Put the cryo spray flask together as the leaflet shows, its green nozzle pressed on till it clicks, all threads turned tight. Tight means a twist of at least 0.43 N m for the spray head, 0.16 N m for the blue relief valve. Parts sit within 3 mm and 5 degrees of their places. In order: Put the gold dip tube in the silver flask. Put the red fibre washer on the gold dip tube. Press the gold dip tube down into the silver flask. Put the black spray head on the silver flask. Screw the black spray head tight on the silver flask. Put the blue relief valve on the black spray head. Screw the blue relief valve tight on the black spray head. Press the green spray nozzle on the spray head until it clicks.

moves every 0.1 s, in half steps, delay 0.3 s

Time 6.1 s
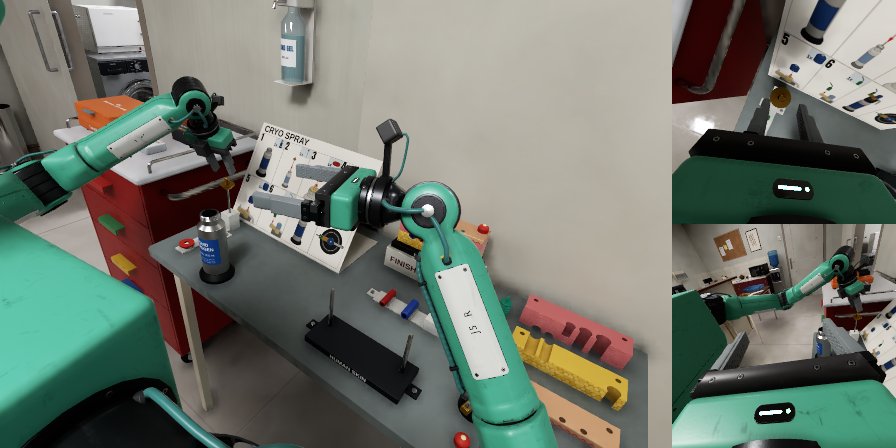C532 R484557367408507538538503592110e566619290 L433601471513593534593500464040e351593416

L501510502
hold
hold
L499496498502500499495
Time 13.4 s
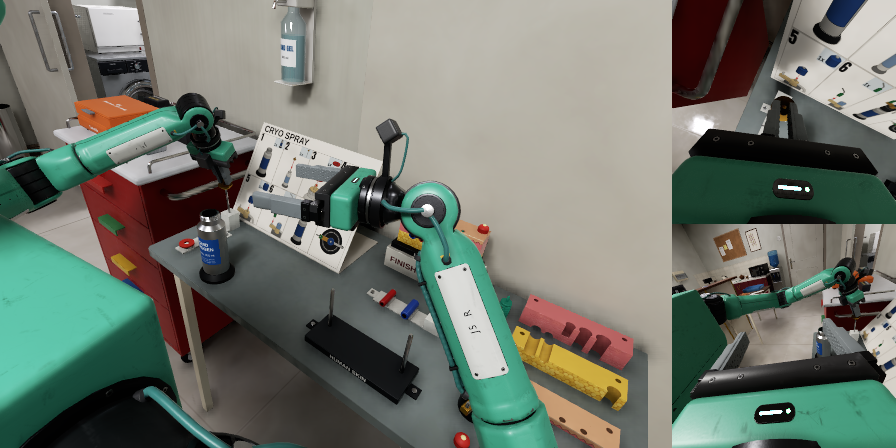C532 R484557368408507538538503592110e566619289 L432610474513593534594500465012e347590415

L499498498500500500497
L500498497502500499497
L500498497503500500497
L499498498501500502497
L499498498500500500497
L499482498500500500497
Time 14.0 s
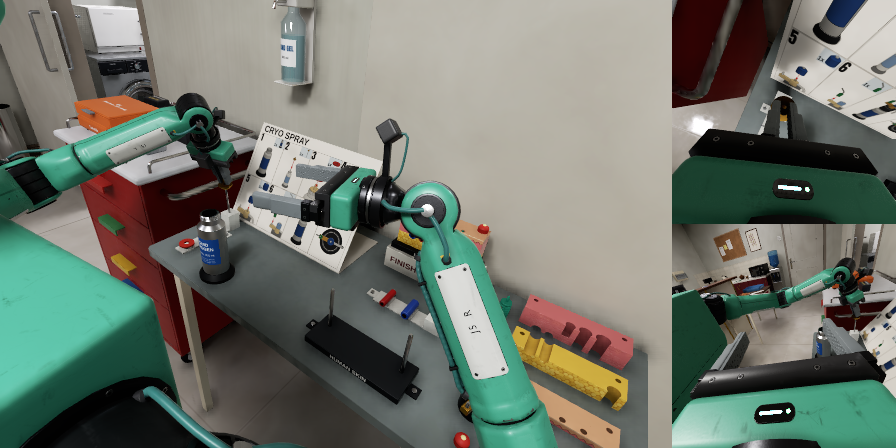C532 R484557368408507538538503592110e566619289 L432610474513593535594500465011e347590415

L499454498500500500497
L500426497500500500504
L501412494
L502410483501502502500
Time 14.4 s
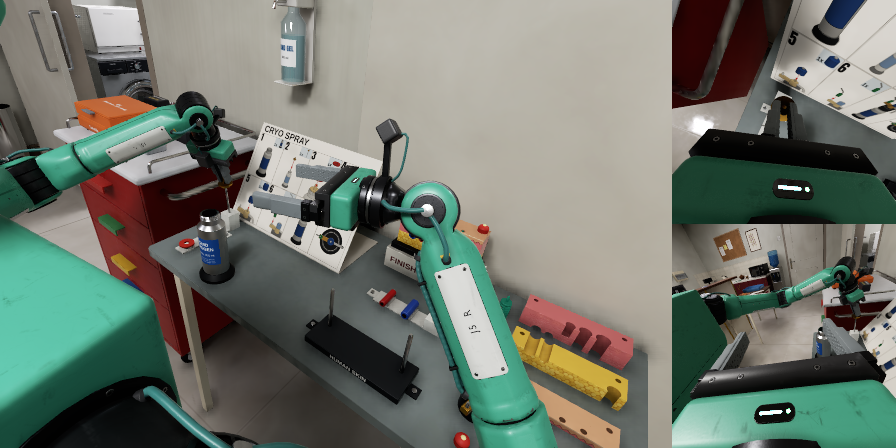C532 R484557368408507538538503592110e566619289 L432608474513593535594500465011e347590415

L505414461500506500500e507456510
L508418438500508500500e489436506
L508420421500510500500e476420501
L509426413500510500500e483424501
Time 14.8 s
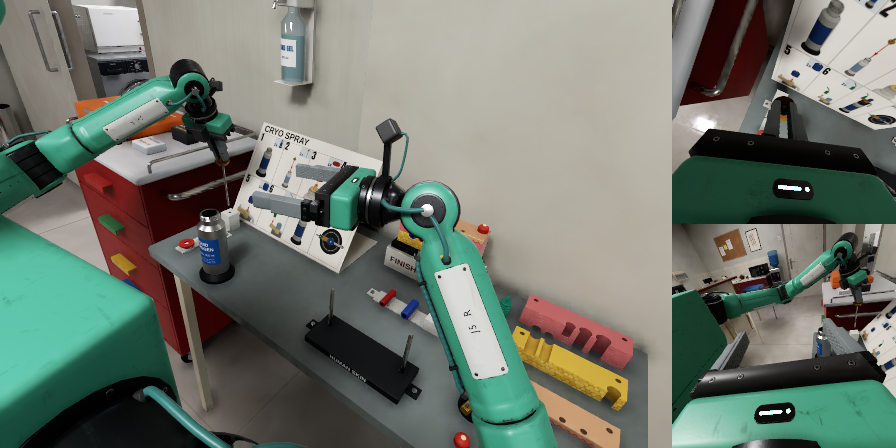C532 R484557368408507538538503592110e566619289 L432588471513593534593500463011e350580418

L511432406500512500500e488428497
L512436403498512501500e488426494
L512436400497512500500e492428493
L512448398499512498500e494438492
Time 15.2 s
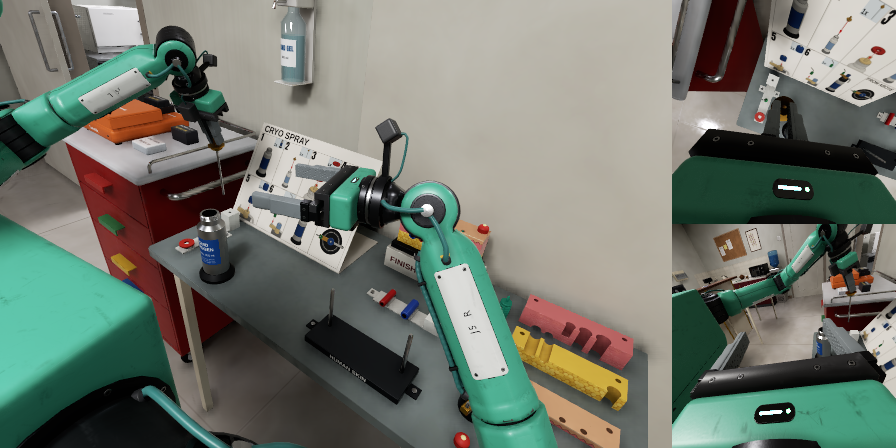C532 R484557367408507538538503592110e566619289 L434574455516593534590501457011e346568418

L513462395500512500500e496440491
L510482407498508501500e500456493
L507502430497506500500
L506512458
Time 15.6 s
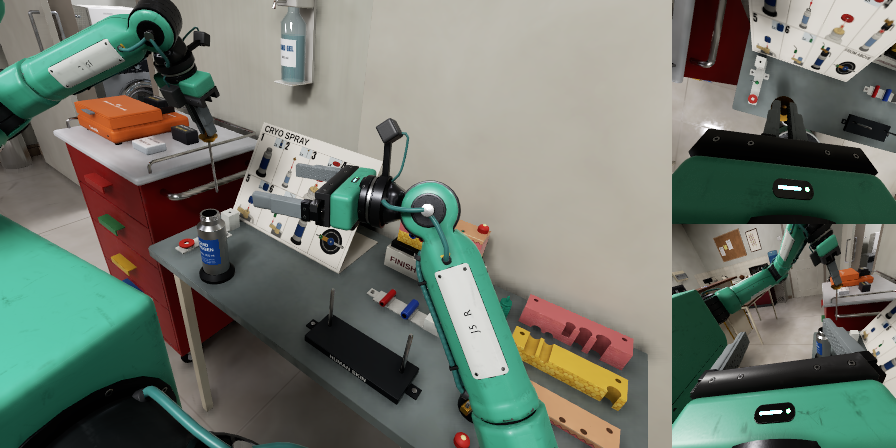C532 R484557368408507538538503592110e566619290 L437562435519593533586500449011e344553417

L501508482
hold
hold
hold
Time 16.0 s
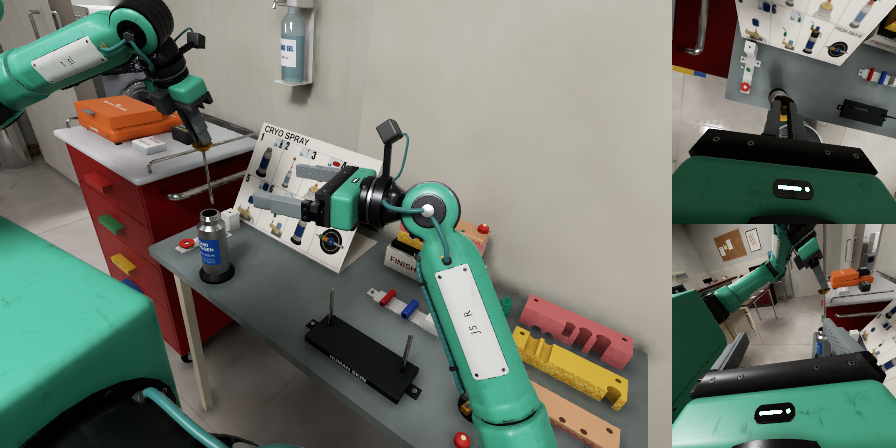C532 R484557368408507538538503592110e566619289 L439562422520593531584500446011e343547416

hold
L496524501
L494550502501500502500
L494570502
L496580498
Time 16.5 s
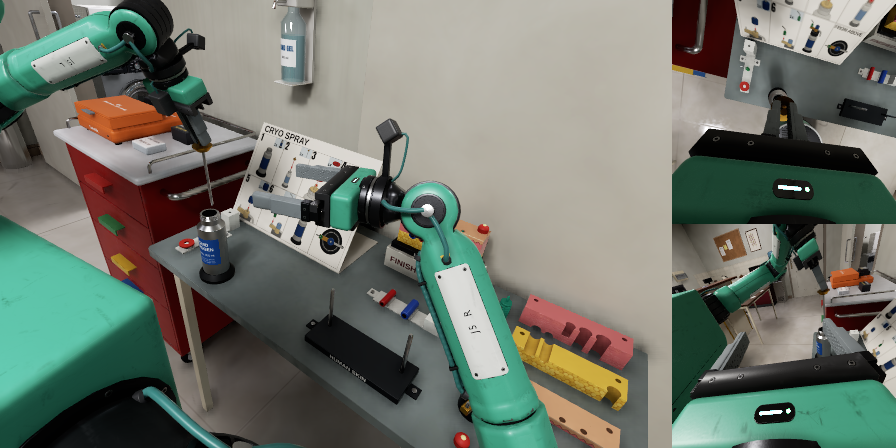C532 R484557368408507538538503592110e566619290 L439563422520593531584500446011e343547416

L498584497
L499584498
L500580497e489534498
L500572497e489530498
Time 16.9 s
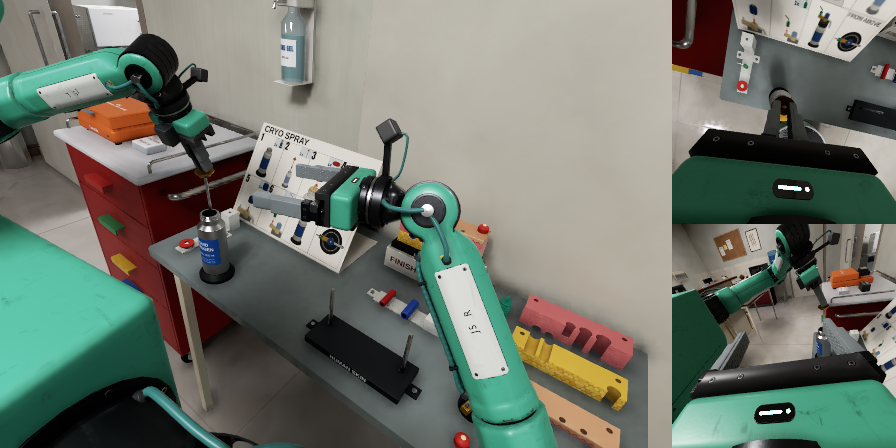C532 R484557368408507538538503592110e566619289 L438579423519593531584501446011e340554415

L499554498e493520498
L499536498e494516499
L499524498
L499518496
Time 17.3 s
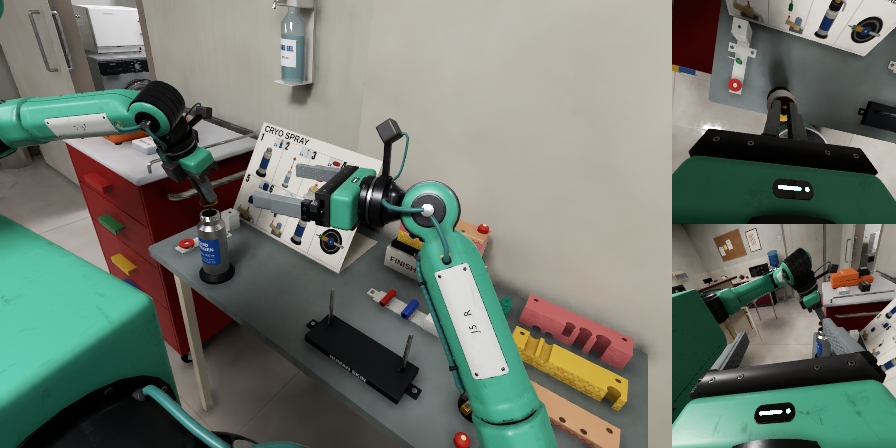C532 R484556368408507538538503592110e566618289 L438596423519593531584501446011e337562415

hold
hold
L499500498
hold
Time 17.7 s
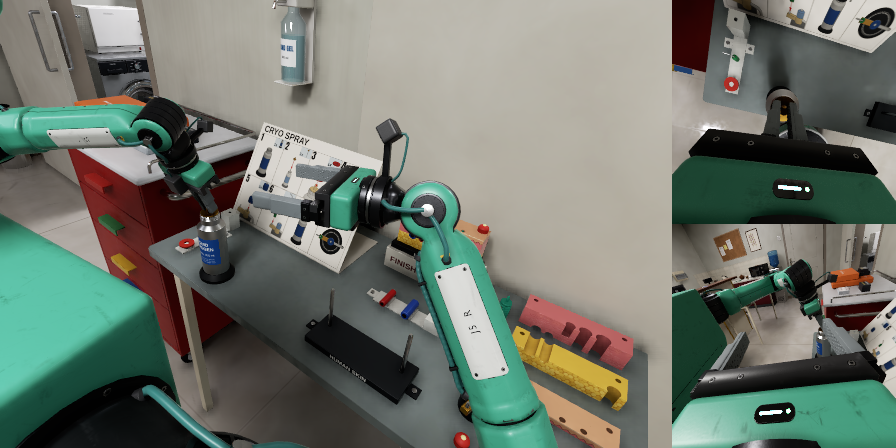C532 R484557367408507538538503592110e566618289 L438601423519593532584501446011e336565415

L499500498500500500519
hold
hold
hold
L500494497
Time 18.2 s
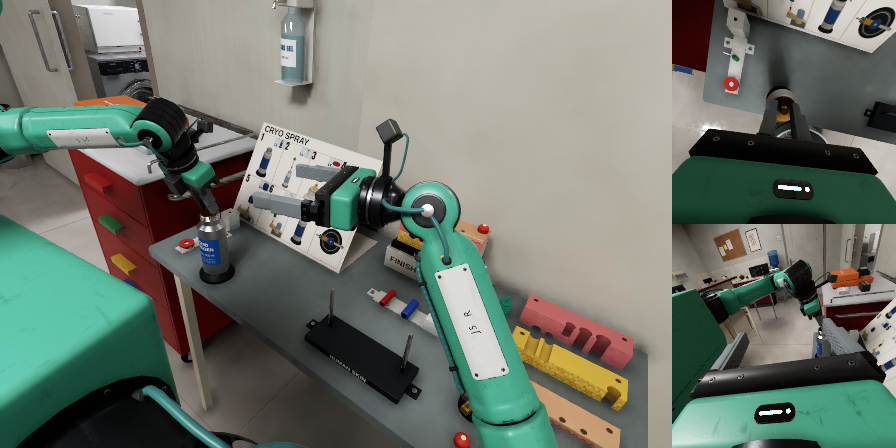C532 R484557368408507538538503592110e566618289 L438602423519593531584501446029e336565415

L499476498
L494458502500498500503
L480460510500496500500
L461480522498494501505
L439506536497490500500
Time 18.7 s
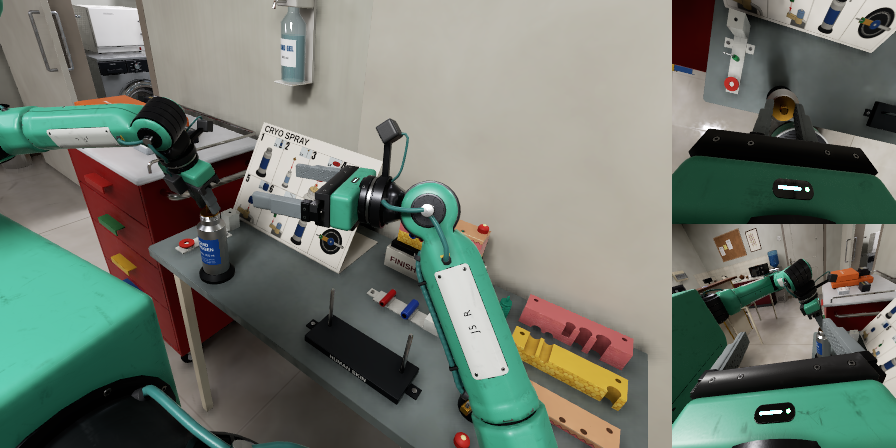C532 R484557368408507538538503592110e566618289 L438600423519593531584501446030e336564415

L423528544497488500506
L421548548498486501500
L430564546500484500506
L447580540500482500500
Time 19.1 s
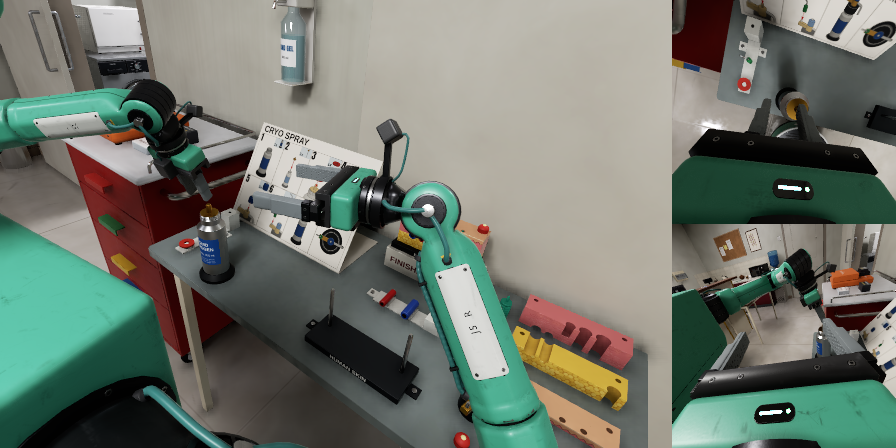C532 R484557367408507538538503592110e566618289 L430596427517593531587500450038e330563411

L461592535498482501504e474522482
L476598528498484501500e492522493
L487594522498486501500e503526500
L495576514500492500500e511522504
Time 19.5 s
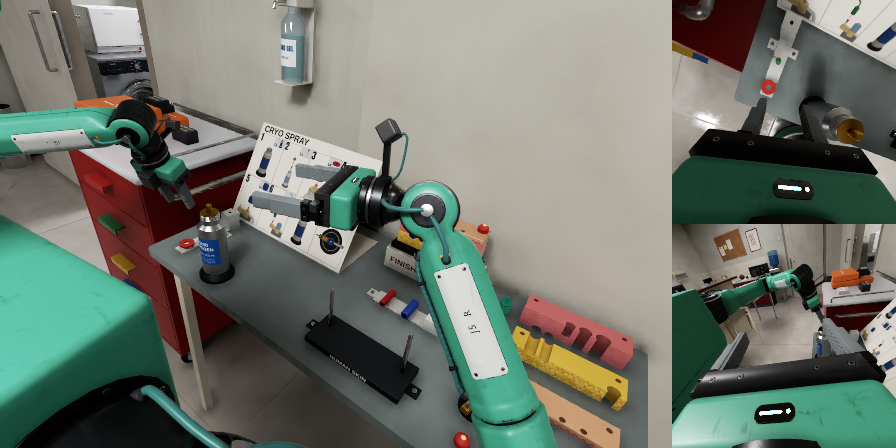C532 R484557368408507538538503592110e566618289 L415609437514594532592500461050e317568404

L499554508500494500500
L500526503
L500506500502498499503
hold
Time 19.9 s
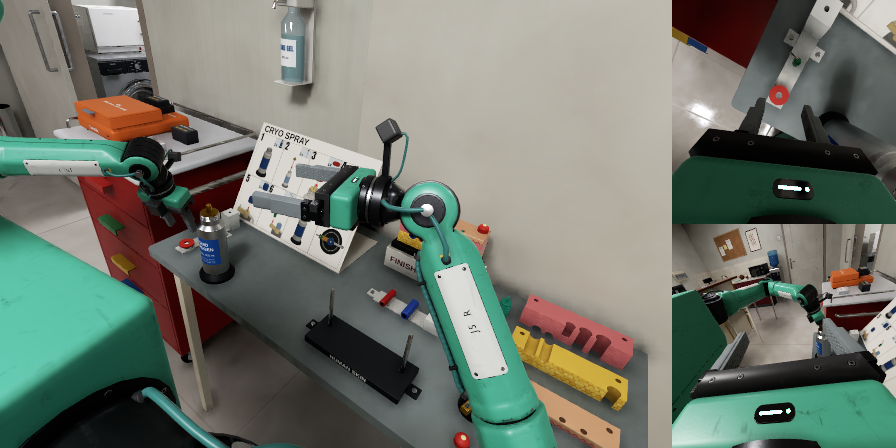C532 R484557368408507538538503592110e566619290 L412629443510594532595500470054e316573403

hold
hold
L500498497500500500503
hold
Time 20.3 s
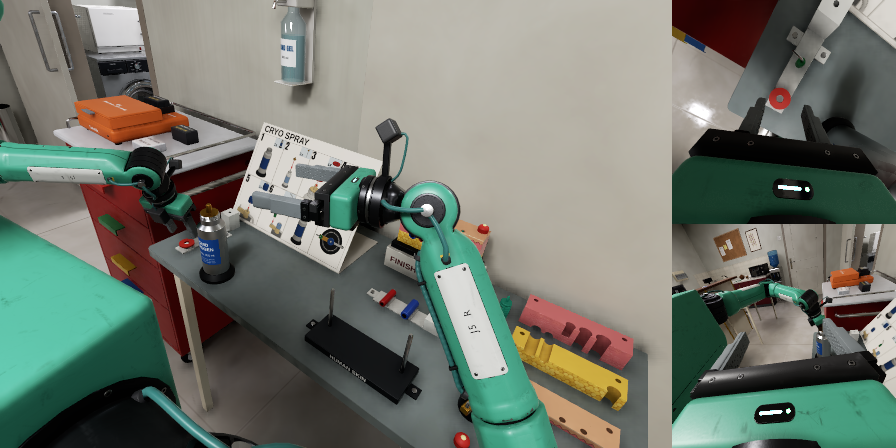C532 R484557368408507538538503592110e566619290 L411633443510594532596500472054e316574403

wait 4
L502498499
hold
hold
hold
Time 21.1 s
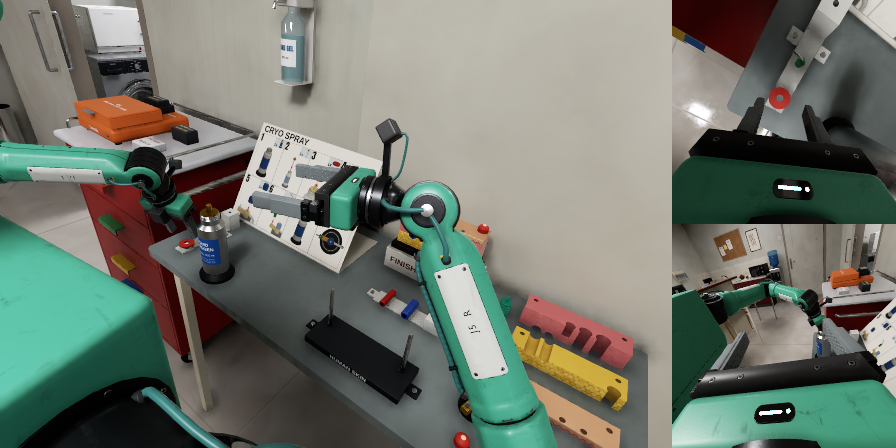C532 R484557368408507538538503592110e566619290 L411633443510594532596500472057e316574403

L495514504500500503500
L492530509500498503500
L494538512
L500534510
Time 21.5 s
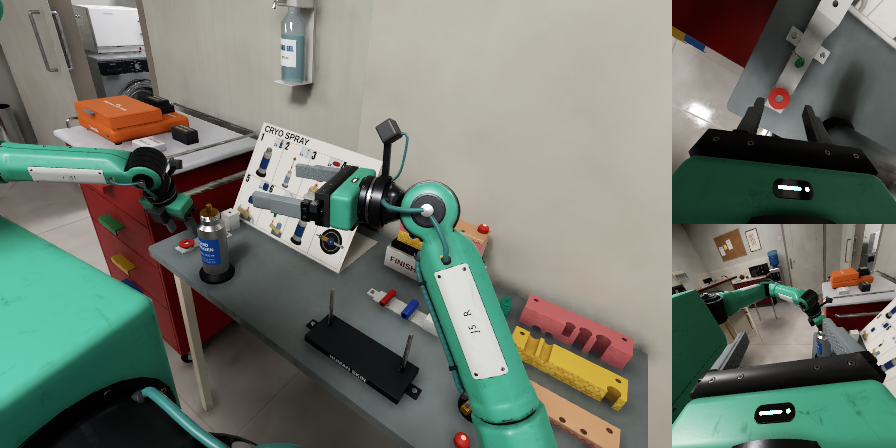C532 R484557368408507538538503592110e566619290 L411634444509594532596500472057e317575403

L502528506
L504518505
L501508502
hold
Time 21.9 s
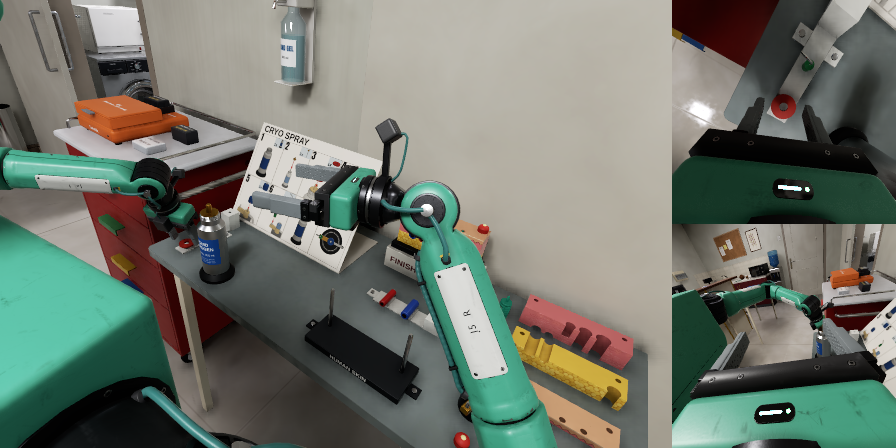C532 R484557368408507538538503592110e566619290 L411641446508594532596501472057e317577403

L499498498
L499498498500500500496
hold
L499498498500500500496
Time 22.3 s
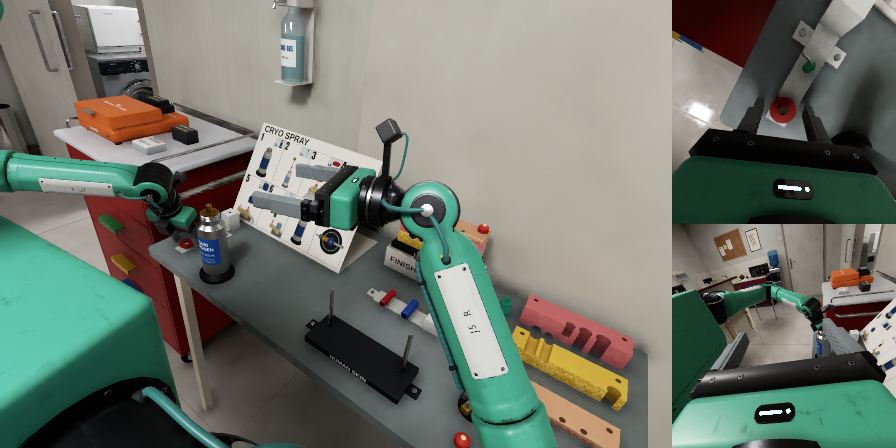C532 R484557368408507538538503592110e566619290 L411643447508594532596501472057e318578404

hold
L500498497500500500496
hold
L500498497500500500496
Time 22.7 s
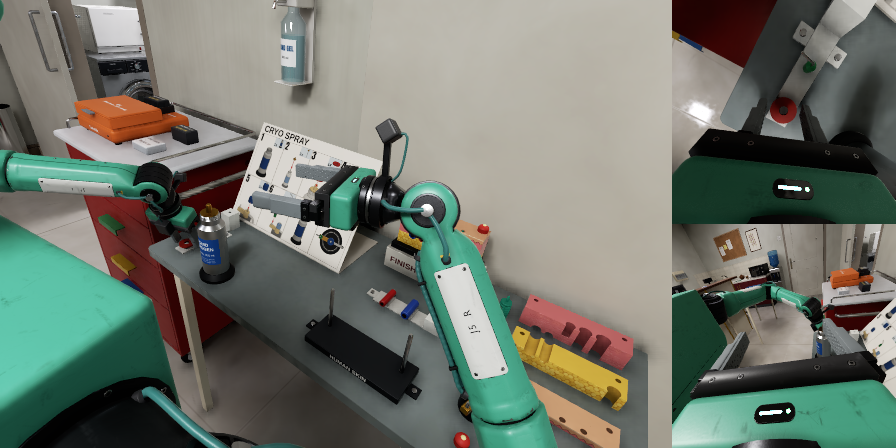C532 R484557368408507538538503592110e566619290 L411643447508594532596501472049e318578403

hold
L500498500500500500496
hold
L500498497500500500496
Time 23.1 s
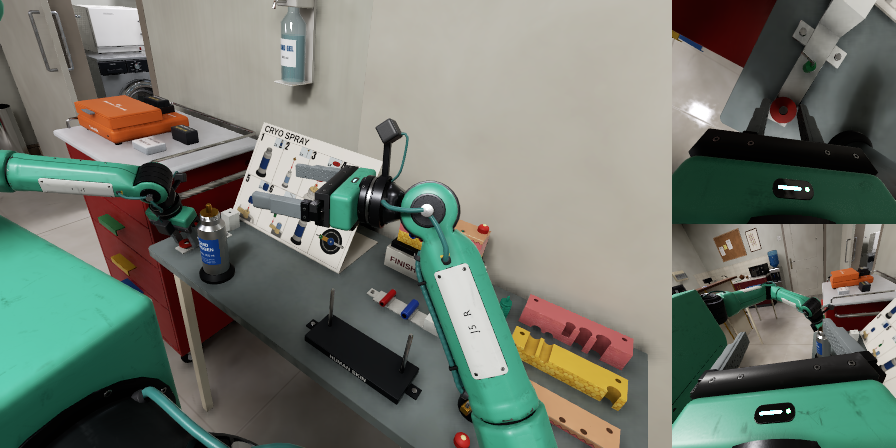C532 R484557368408507538538503592110e566619290 L411643447508594532596501472041e318578403

hold
L499498498500500500496
hold
L499498498500500500496
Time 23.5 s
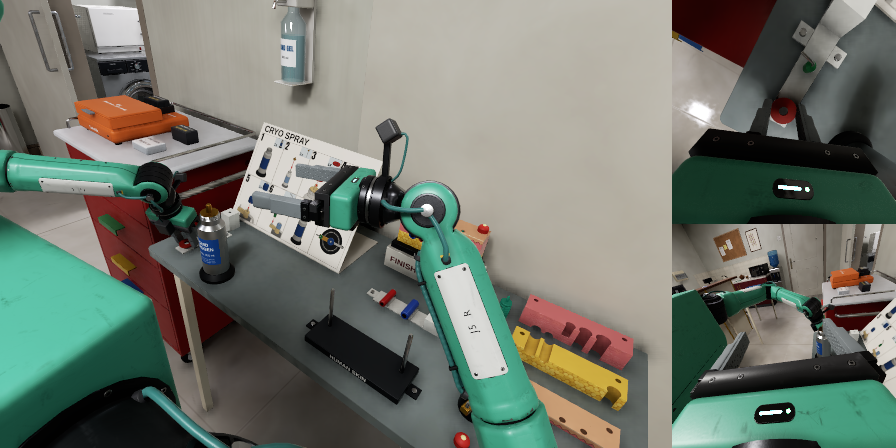C532 R484557368408507538538503592110e566619290 L411643447508595532596501472036e318578404

L500498497
hold
L502494499
L502472499
L502446496500502500500
L507422490500508500500
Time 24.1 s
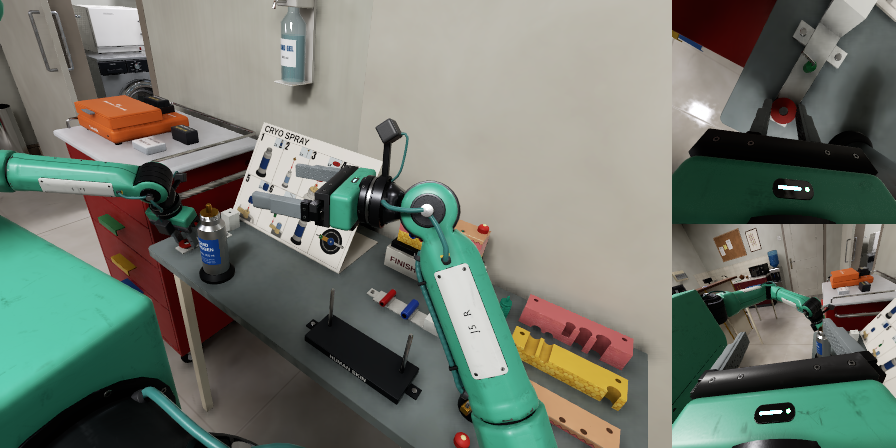C532 R484557368408507538538503592110e566619290 L411643447508595531596501472035e318578403

L514408482500512500500
L519402475500514500500e509468508
L522400473500516500500e510466510
L524402472500518500500
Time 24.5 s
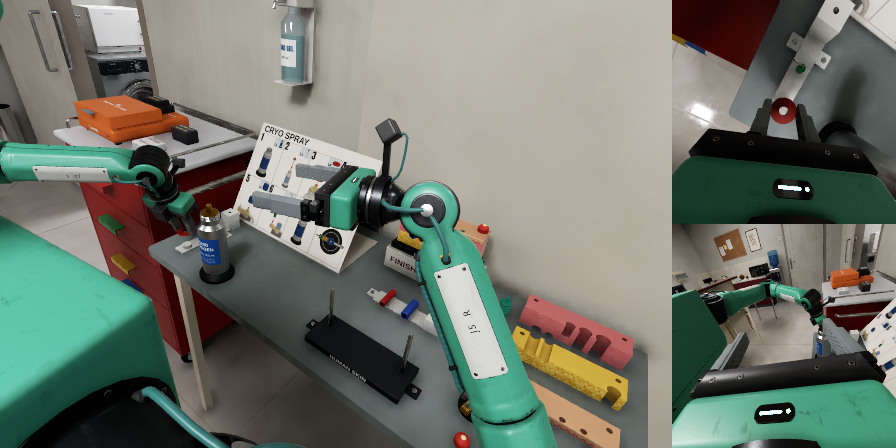C532 R484557368408507538538503592110e566619290 L412631446510595531595500469035e317575403

L526406468500518500500
L529410463500516500500
L531420459500514500500
L533442460500512500500
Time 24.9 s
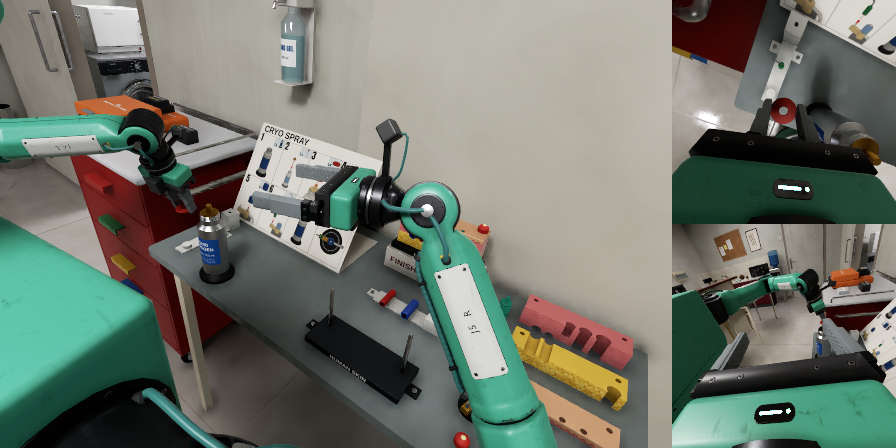C532 R484557368408507538538503592110e566619290 L417610440514595530591500458035e318569405

L528464464501508502500
L523480470500506500500
L514490479
L509496486
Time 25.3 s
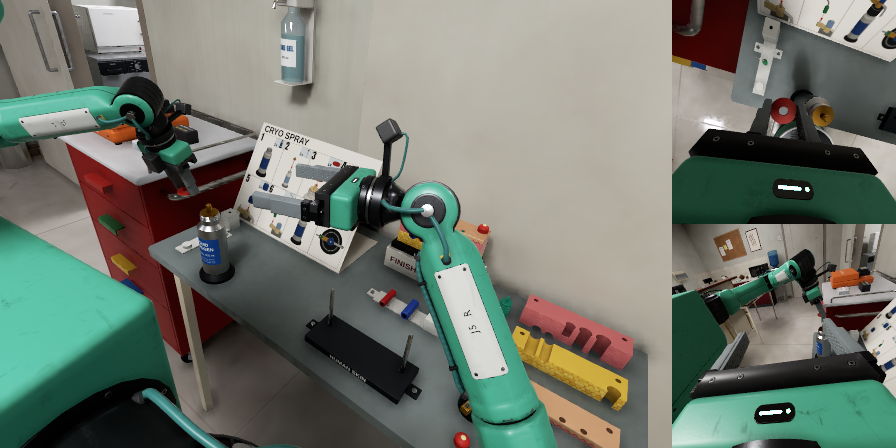C532 R484557368408507538538503592110e566619290 L424595431516595528586501448035e325563409

L507498490
hold
hold
hold
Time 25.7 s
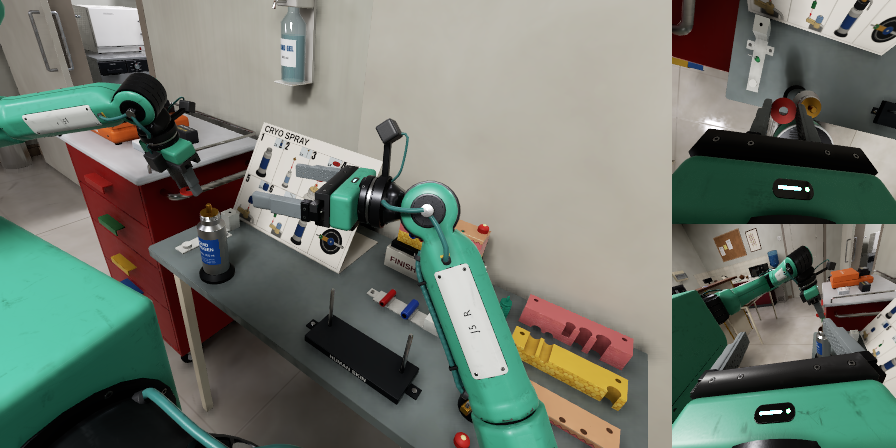C532 R484557368408507538538503592110e566619290 L427594429517595528585500447035e327563410

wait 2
L517500489e517496509
L535502481e536490518
L546504475501502502500e545496523
L543506474e544504522
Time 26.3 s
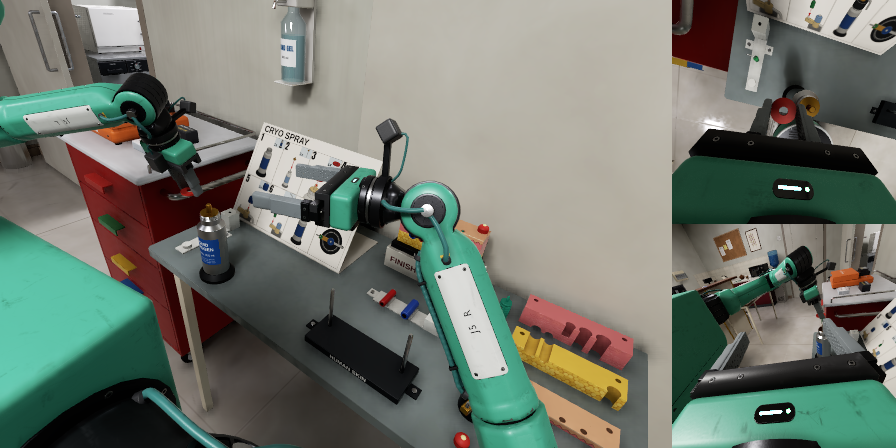C532 R484557368408507538538503592110e566619290 L427594428517595528585500447035e327563410

L531512481e534504515
L517516489
L508518494
L502520496
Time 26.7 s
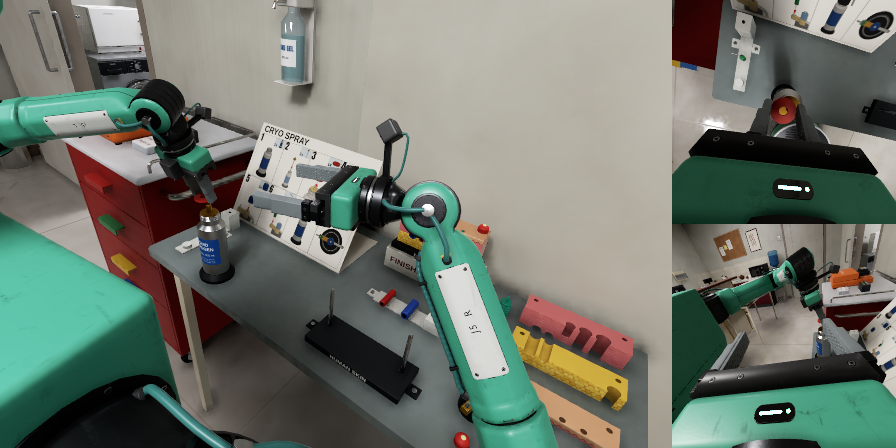C532 R484557368408507538538503592110e566618289 L437595424517595528585501447035e336562414

L498522497
L499520498
L499512498
hold
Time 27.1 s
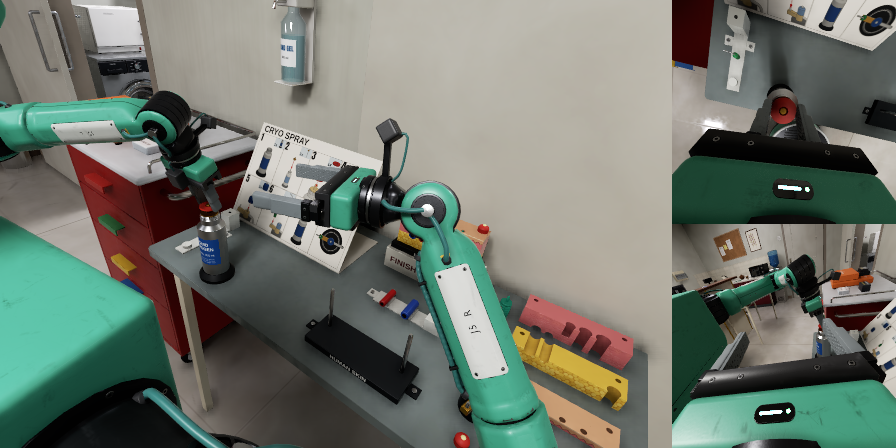C532 R484557368408507538538503592110e566619290 L438600423517595528585501447035e338563415

hold
L499504498500500500517
hold
hold
